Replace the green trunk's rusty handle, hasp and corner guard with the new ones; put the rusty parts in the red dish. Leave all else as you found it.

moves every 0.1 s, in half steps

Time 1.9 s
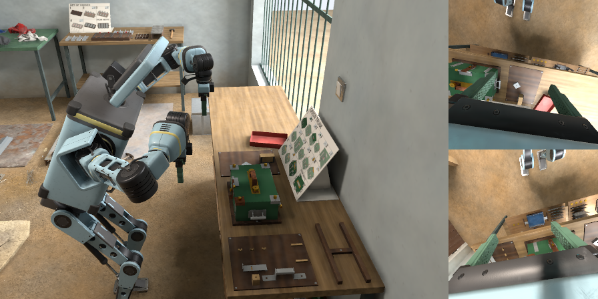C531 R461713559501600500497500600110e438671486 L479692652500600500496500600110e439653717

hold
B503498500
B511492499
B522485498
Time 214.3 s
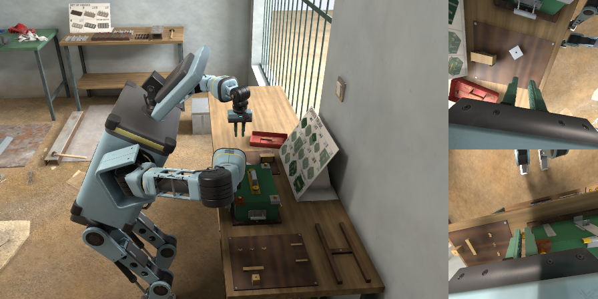C531 R505746552498600495493505600008e496671479 L520732662501600500400500492023e466685717

R488502603506500499500e541500588
R496500603506500499500e534498589
R503500598e529502588
R507500580504500499500e519502570
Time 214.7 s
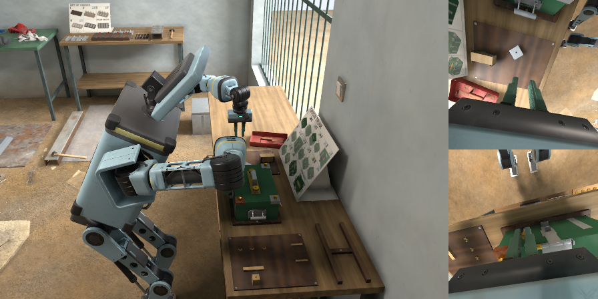C531 R505747574498600498493502600008e504671498 L520732662500600500400500492023e466685717

R509500558
R505498529
hold
R500500498502500498500
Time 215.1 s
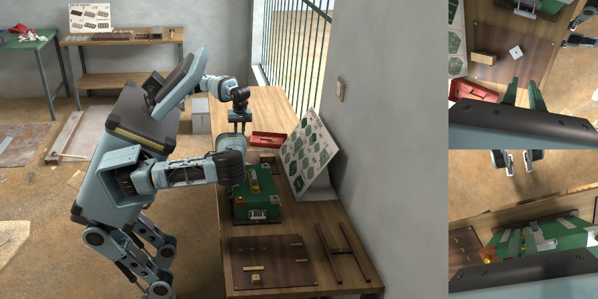C531 R505747580499600500493500600008e506671505 L520732662501600500400501492023e466685717

hold
hold
hold
hold
R507502517498500500500
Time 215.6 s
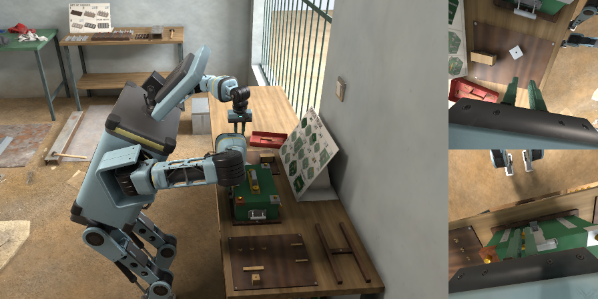C531 R506747580500600500493500600008e506672505 L520732662501600500400501492023e466685717

R513506534
R511510534
R508512524
R504508513 L500500500
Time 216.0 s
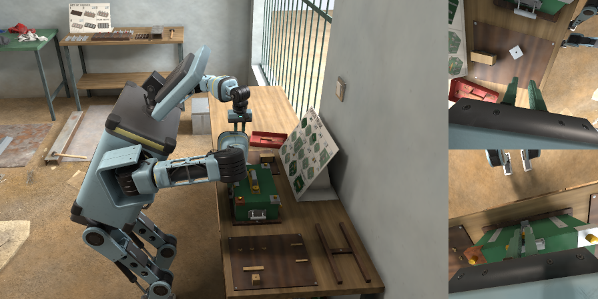C531 R508749586499600499493501600008e507673512 L520732662501600500400500492023e466685717

R501502504
hold
hold
R500502500
R500506498
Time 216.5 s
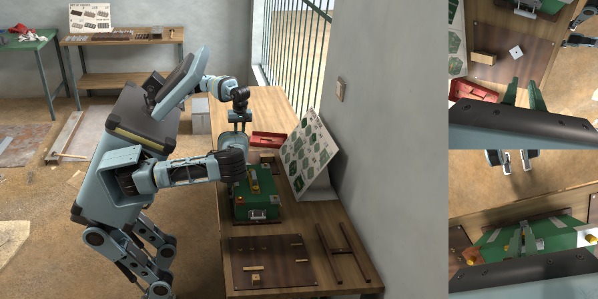C531 R508749586500600499493501600008e507674512 L520732662501600500400501492023e466685717

R500510498
R500512500
R500512500
R500510500
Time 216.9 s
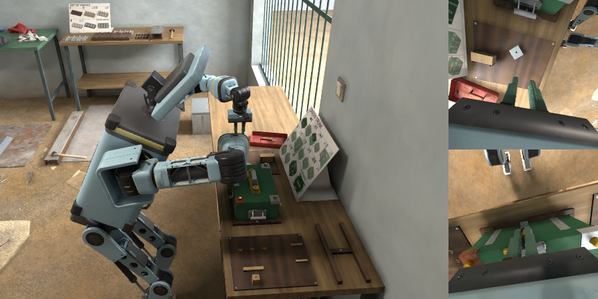C531 R508752586500600499493501600008e508675512 L520732662501600500400501492023e466685717

R500510500
R500510500
R500510500
R500510500
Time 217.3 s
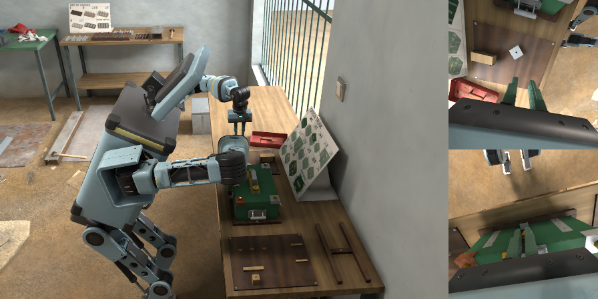C531 R508754586500600499493501600008e508676513 L520732662501600500400501492023e466685717

R500510500
R500510500
R500508500
hold
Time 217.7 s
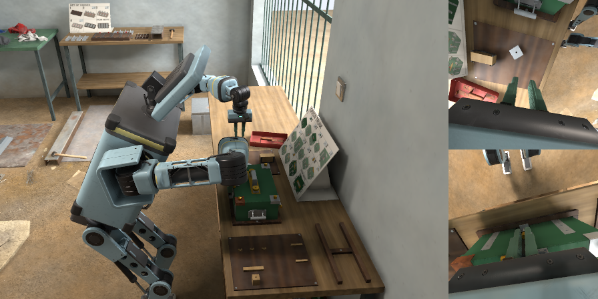C531 R508756586500600499493501600008e508678513 L520732662501600500400501492023e466685717

hold
hold
R500500500500500500514
hold
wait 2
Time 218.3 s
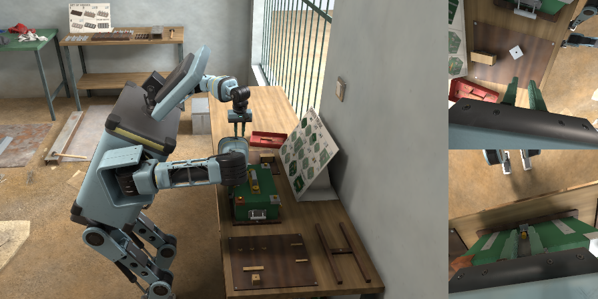C531 R508756586500600499493501600022e508678513 L520732662501600500400501492023e466685717

R494488499
R484464497
R480442489498506500500e492458487
R484426473498520498500e484446471
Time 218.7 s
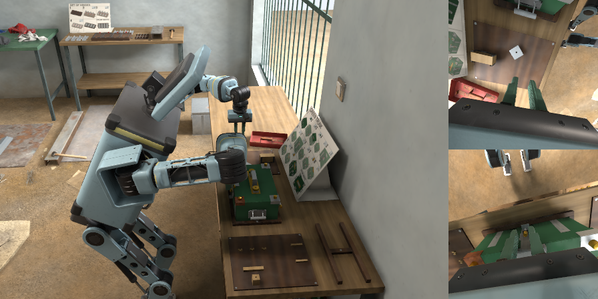C531 R505748585500600499495501600022e507673511 L520732662501600500400500492023e465685717

R502430452501540496510e480450450
R525448429501562496500e475462425
R543466418501574496500e472470421
R550488415502572500500
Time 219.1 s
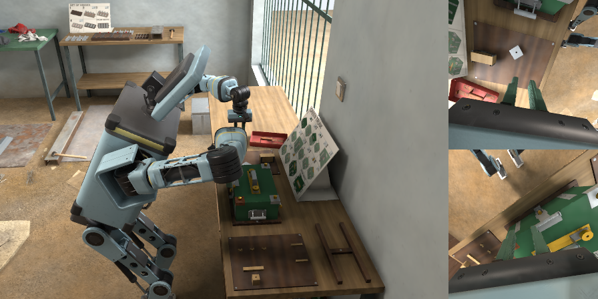C531 R508737574503600499529500596032e502664497 L520732662501600500400501492023e466685717

R546500426501558504500
R534506441499542506500
R520506463499524504500
R509504483
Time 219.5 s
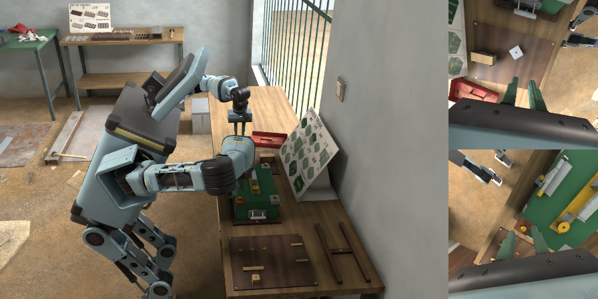C531 R517737558500600500565500576032e498666486 L520732662501600500400501492023e466685717

hold
hold
R500500502500500500500
hold
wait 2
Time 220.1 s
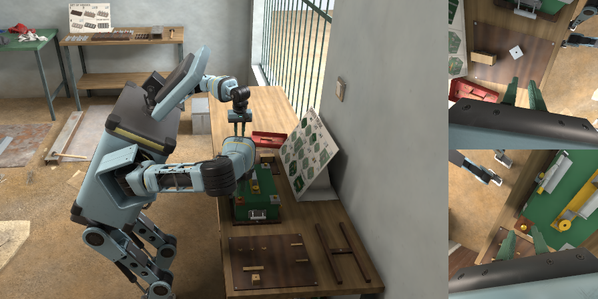C531 R517737558500600500565500576032e498666485 L520732662501600500400501492023e466685717

R500516502
R500532502
R500536500
R500528500
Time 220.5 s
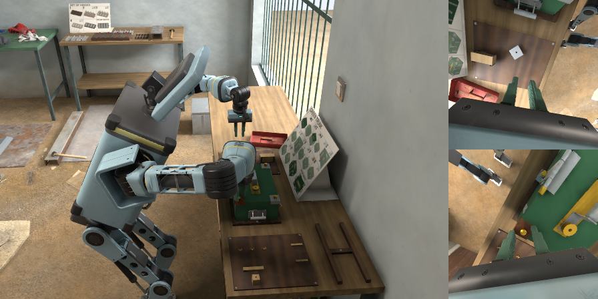C531 R517743558499600500565501576032e499669486 L520732662501600500400500492023e466685717

R500516500
hold
hold
R500500500500500500468
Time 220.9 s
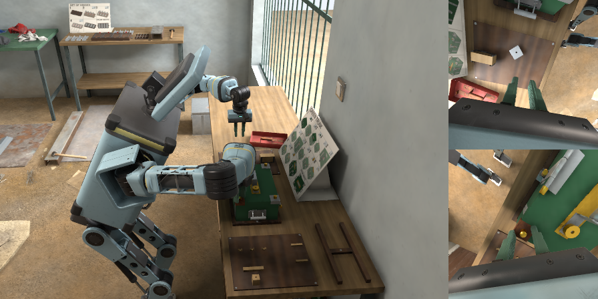C531 R517745558500600500565500576032e499670486 L520732662501600500400501492023e466685717

hold
hold
hold
hold
hold
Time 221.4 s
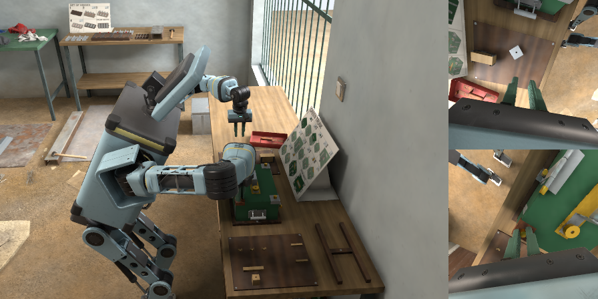C531 R517745558500600500565500576013e499670486 L520732662501600500400501492023e466685717

R500490500e496486499
R500478500
R500462500
R504454490
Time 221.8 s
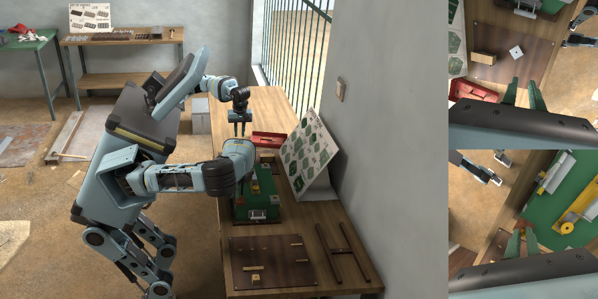C531 R517739558500600500565500576013e498667486 L520732662501600500400501492023e466685717

R513464456
R525478419
R530488400e457508424
R531492394e451506425
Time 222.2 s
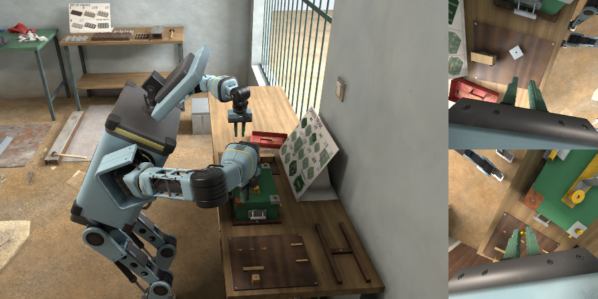C531 R523734540500600500565500576013e491667473 L520732662501600500400501492023e466685717

R531492394498502498500e450510431
R531494392e451516438
R533492394e454516446
R531494398e458512457
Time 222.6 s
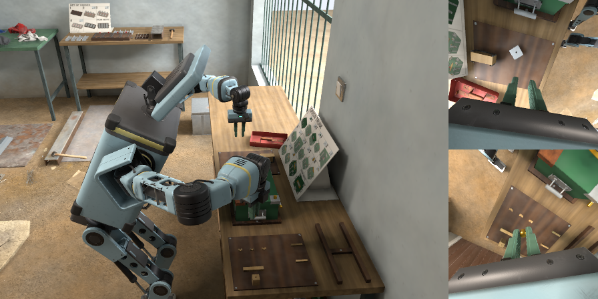C531 R529732517500600500566500575013e481670460 L520732662501600500400501492023e465685717

R525494417
R518496440 L499500496500500500527
R511498467 L498500473
L497502445
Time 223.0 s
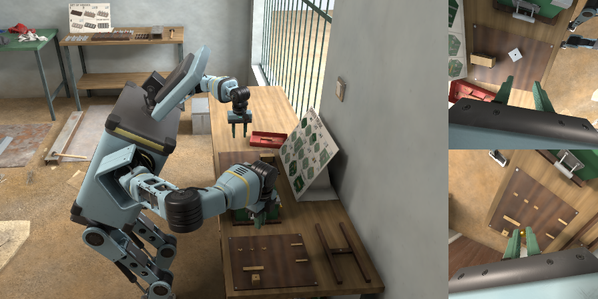C531 R533732506500600500566500575013e475672455 L519732658501600500400501492048e467685716

L495502418498500502500e548486467
L493502402
L495500394498500500500
L495502392
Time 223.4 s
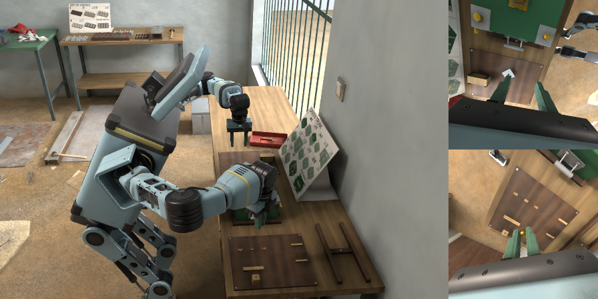C531 R533732506500600500566500575013e475671455 L518733637500600499400500492050e479683707

L495502394498500502500
L495504394e562490427
L497504394e557486424
L499502394
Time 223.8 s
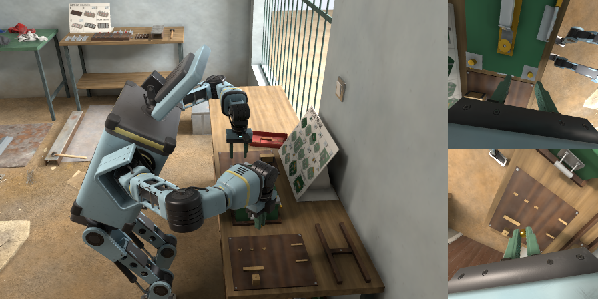C531 R533732506500600500566500575013e475671455 L516733614499600498400499492050e493681691

L501502395
L501506395
L501508395500502498500
L501508395
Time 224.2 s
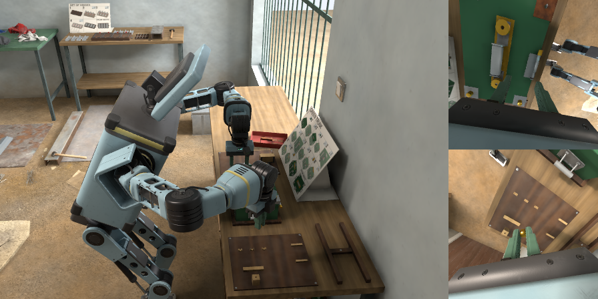C531 R533732506500600500566500575013e475671455 L516735591499600499400499492050e503681670

L501510395e524496399
L503510395500500498500
L502512397502500498500
L501512403
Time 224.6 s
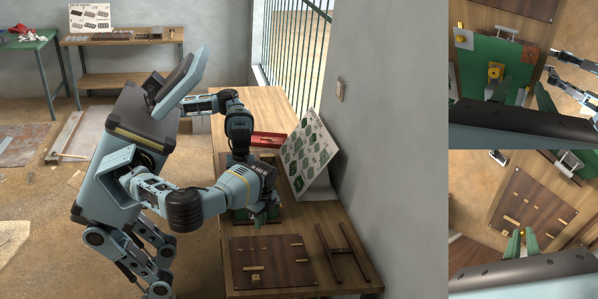C531 R533732506500600500566500575013e475671455 L516737568499600500400499492050e507681647

L500512421
L501510443
L502506472
L501502492
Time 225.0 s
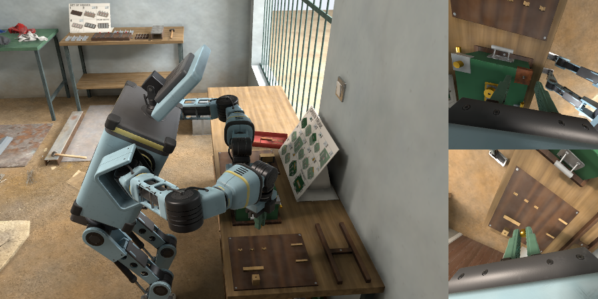C531 R533732506500600500566500575013e475671455 L516739558499600500400499492050e506682634

hold
L500500500
hold
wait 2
L500518502500500498500
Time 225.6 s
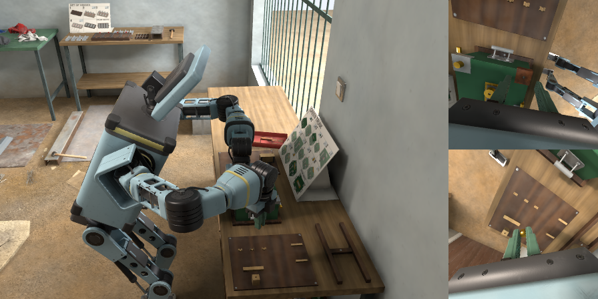C531 R533732506500600500566500575013e475671455 L516739558499600500400499492050e506682634

L500534502
L498536502
L500528500
L500516500
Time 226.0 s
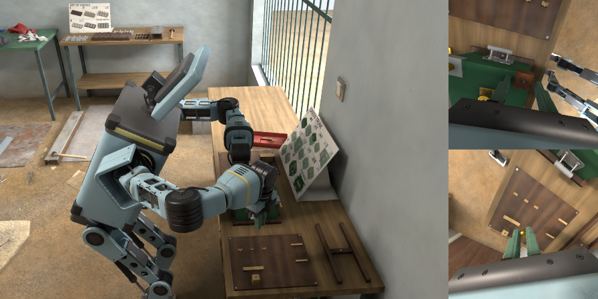C531 R533732506500600500566500575013e475671455 L516746558500600500400500492050e506686634

L500506500
L500502500502500500460
L500502500502500500460
L500504500500500500460
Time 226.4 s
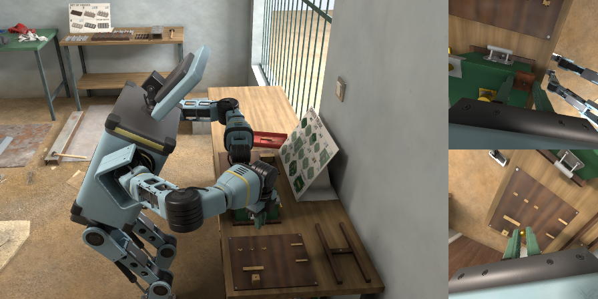C531 R533732506500600500566500575013e475671455 L516746558501600501400501492038e506686634

L498504500500500500462
hold
hold
L500492500
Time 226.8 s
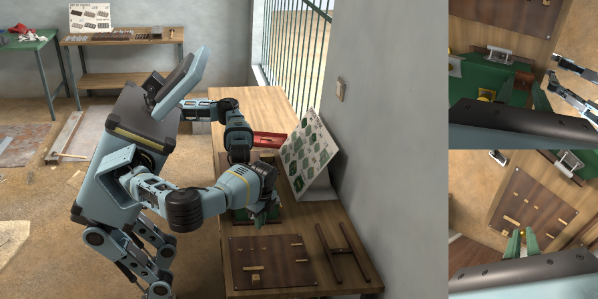C531 R533732506500600500566500575013e475671455 L516746558501600501400501492037e506686634

L500478500
L500462500
L499452504
L505450521500490500500
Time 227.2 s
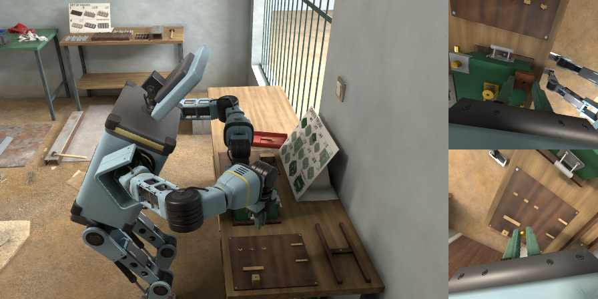C531 R533732506500600500566500575013e475671455 L516739558501600500400501492037e506682634

L509452544500476500500
L517462572498462500500
L519472594498452500500
L520478604500448502500
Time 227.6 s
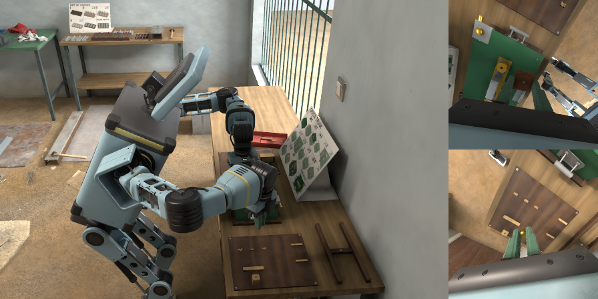C531 R533732506500600500566500575013e475671455 L520730572501600500406501466037e506677649

L520480604500448502500e485480593
L522488603500448500500
L522494603500446500500
L522500605502446500500
